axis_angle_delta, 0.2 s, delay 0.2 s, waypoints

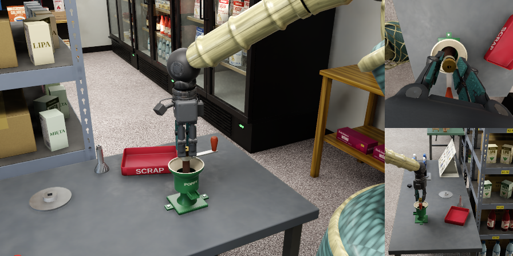R 695 -52 187, 0 -1 -100, 89 -46 1, 33. Camera -78 490 664, 74 -54 -41, -59 -80 -1

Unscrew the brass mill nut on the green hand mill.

position: 0.0 0.0 0.0; rotation: 0.60 0.70 0.39 0.4; gripper: 0.0
